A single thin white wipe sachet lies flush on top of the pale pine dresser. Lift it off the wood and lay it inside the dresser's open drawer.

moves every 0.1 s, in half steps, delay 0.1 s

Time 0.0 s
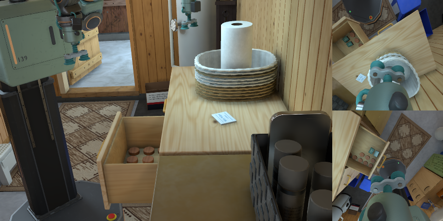C526 R429577495501600500424501435040e360487511 L515580585499600500575501566040e448493571

hold
R491500492 L502504488500506500500
R477500481 L507510470500516500500
R466500469 L513516451500526500500
R458500463 L517522436500532500500
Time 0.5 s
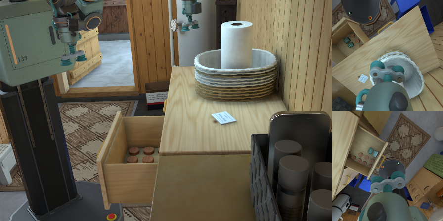C526 R426577492501600500424501434040e358486511 L516581581499600500580501560040e449494570

R463498466 L519524427500536500500
R472498474 L520526426500538500500
R483500486 L519526427498540499500
R492500494 L520526429498538499500
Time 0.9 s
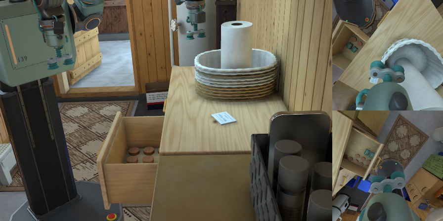C526 R419577486501600500424501435040e353485509 L520586566499600501593501537040e452499565

L520526426498538499500
L520526426498538499500
L520526426498538499500
L520524426498538499500
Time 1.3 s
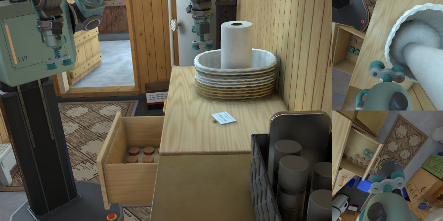C526 R419577486501600500424501435040e353484509 L525592551499600500599501510040e456505560

L519524427500540500500
L519526427500540500500
L519526427498538499500
L520526426498538499500
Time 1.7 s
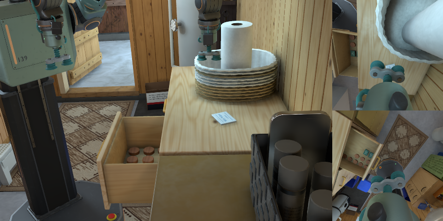C526 R419577486501600500424501435040e353484509 L529597536499600501598501482040e462514556

L519526427498538499500
L519528427498538499500
L519534430498538499500
L518538432498538499500
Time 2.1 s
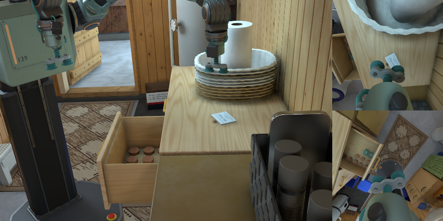C526 R419577486501600500424501435040e353484509 L533603520500600501589501455040e469524554

L516544443498536499500
L514548455498532499500
L509544471497526500500
L504532485497518500500
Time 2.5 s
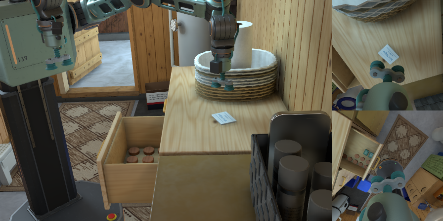C526 R419577485501600500424501435040e353484509 L536612509500600501576500434040e477538553

L499518494498510499500
hold
hold
L500500500
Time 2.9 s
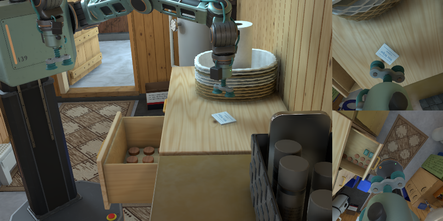C526 R419576486501600500424501435040e353484509 L537616508500600500571500430040e479543553

hold
L502512501
L500530503
L500552503502500501500
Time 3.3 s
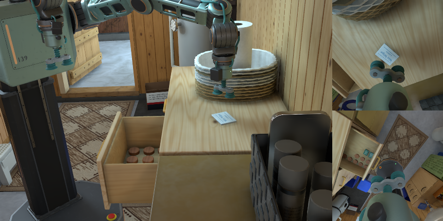C526 R419577486501600500424501435040e353484509 L537618508500600500571500430040e479543553

L500568503502500501460
L502572501
L502564501
L500548500
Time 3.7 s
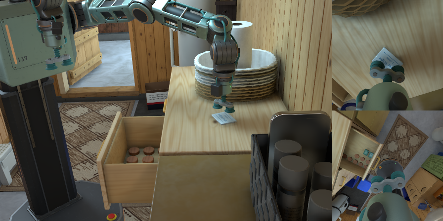C526 R419577486501600500424501435040e353484509 L537631509499600501571501430000e480551552

L499532502
L499518502
L500508500
hold
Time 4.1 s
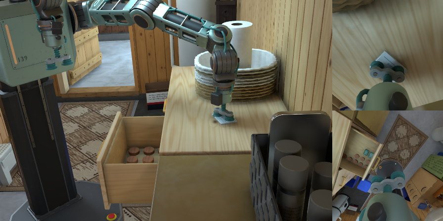C526 R419576486501600500424501435040e353484509 L537637509500600500571501430000e480556551

hold
hold
hold
Le494476498
Le493464499
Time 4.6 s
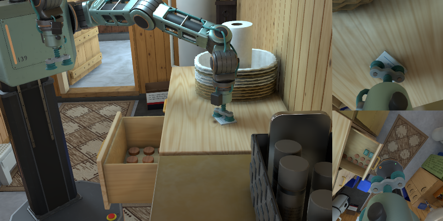C526 R418577486501600500424501435040e353484509 L537637509500600500571501430000e481557551

Le493466499
Le498468506
L502500501
Le504480511
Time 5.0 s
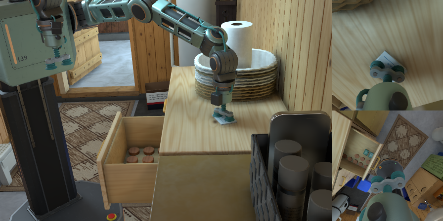C526 R418576486501600500424501435040e353484509 L537637509499600500571501430000e480550552

hold
L500500500500498500500e508488515
Le510494516
Le511500515
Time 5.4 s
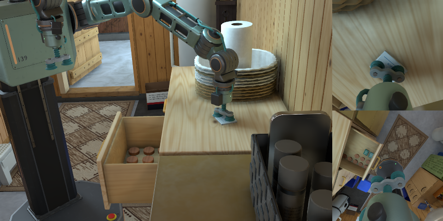C526 R418576486501600500424501435040e353484509 L537637509500600500571500430000e481547554

Le509506510
L500498500e511512509
L499486502
L494472501501502498500
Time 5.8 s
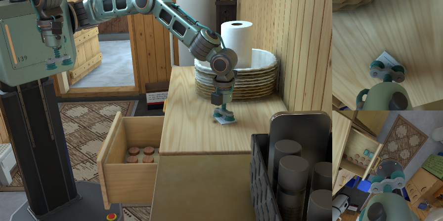C526 R419576486501600500424501435040e353484509 L537637509500600500571500430000e484548557

L484456497501504498500
L467448493502506501500
L440456484502508501500
L416474479502510501500
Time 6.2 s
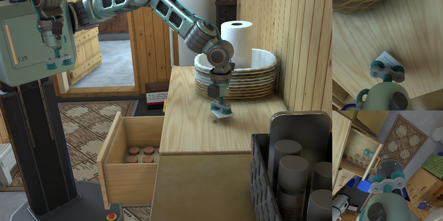C526 R419576486501600500424501435040e353484509 L533629508500600500570500428000e482540558

L401490475500510500500
L397498474500510500500
L395500473502510501500
L395500473500510503500e474472491
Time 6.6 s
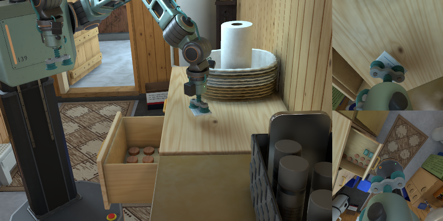C526 R418576486501600500424501435040e353484509 L514626503501600500564500423000e476529557

L395500473499510502500e474476491
L396502475500510500500e469478487
L396504475500510500500
L397508474502510501500
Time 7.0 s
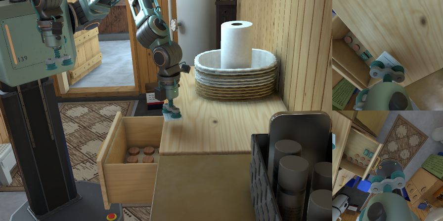C526 R419577486501600500424501435040e353484509 L492626497500600500559500419000e469523554

L400524474502510501500
L406542476500510500500
L421564479499510502500
L438582484499510502500
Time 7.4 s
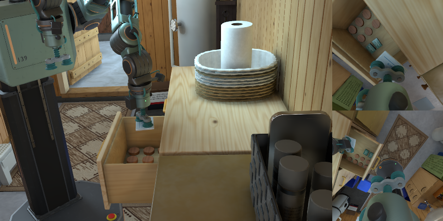C526 R418576486501600500424501435040e353484509 L471631492501600500553500415000e461523548

L459596490499510502500e496568461
L477602494500510500500e507580467
L490606497500510500500e510588472
L497608497498510499500
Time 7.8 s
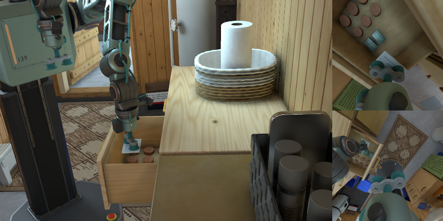C526 R418576486501600500424501435040e353484509 L461650490500600501546501411000e460537540

L501602498498508499500
L500594500
L500578500
L500564500
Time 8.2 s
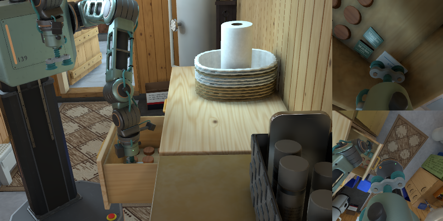C526 R419576486501600500424501435040e353484509 L461671489500600501541501409000e460555535

L502544501
L502530501
L501514498
L500506500
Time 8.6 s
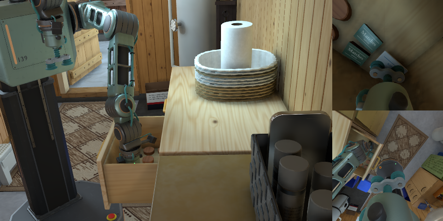C526 R419577486501600500424501435040e353484509 L461682489500600500542500409000e459564533

hold
hold
L503510500
L504520498
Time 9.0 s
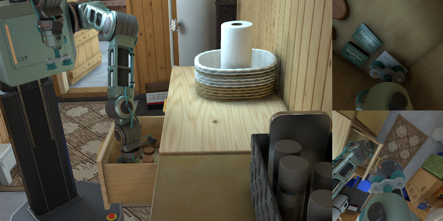C526 R419576486501600500424501435040e353484509 L461682489500600500542500409000e458565533

L504524498
L501524498
L501520498
L500514500
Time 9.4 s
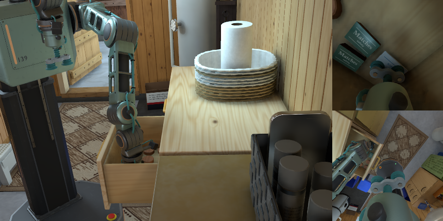C526 R419577486501600500424501435040e353484509 L462688489500600500542500409000e458569533

L500508500
L500504500
hold
hold
L500502500499500502530
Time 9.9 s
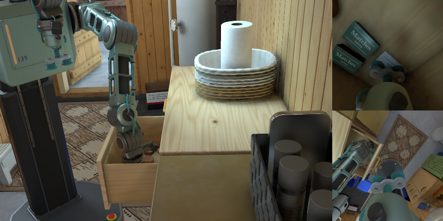C526 R418576486501600500424501435040e353484509 L462689489500600500541500409000e457571533

hold
hold
hold
hold
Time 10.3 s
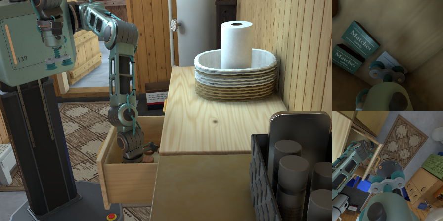C526 R419577486501600500424501435040e353484509 L462689489499600500541500409040e458571533

hold
L500488500
L500466500
L500438500
L500414503e511420509
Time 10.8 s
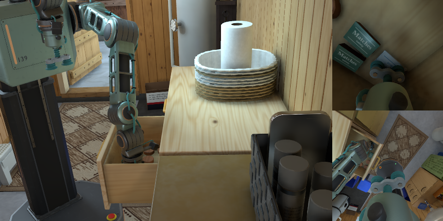C526 R419577485501600500424501435040e353484509 L462686489499600500542500409040e458568533

L500398503e513410516
L500392503e510410519
L500392500e503412521
L500390500e498412524
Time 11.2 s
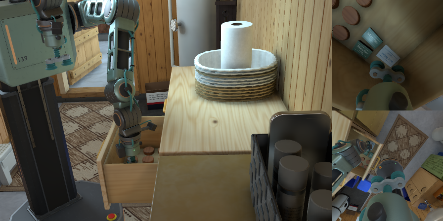C526 R419576486501600500424501435040e353484509 L462666489500600499541499409040e461550536

L500390500501502498500e494414526
L499392502
L500402503
L500418500
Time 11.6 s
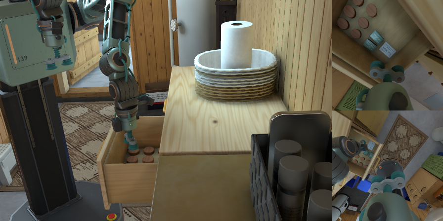C526 R419576485501600500424501435040e353484509 L462643489500600499541499409040e460532542

L500444500
L500474500
hold
hold
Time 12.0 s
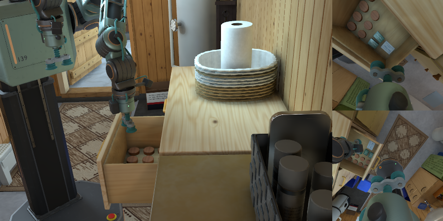C526 R418576486501600500424501435040e353484509 L462631490500600499541499409040e458523545

hold
hold
hold
hold
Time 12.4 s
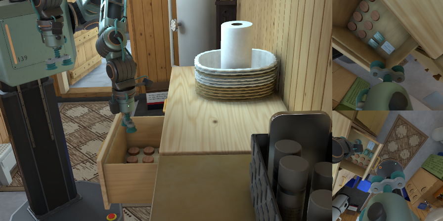C526 R419577486501600500424501435040e353484509 L462631490500600500541500409040e458523545

hold
hold
hold
hold
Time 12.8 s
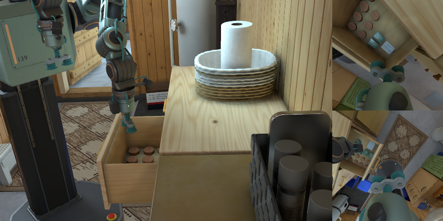C526 R419577486501600500424501435040e353484509 L462631490500600500541500409040e458523545

done
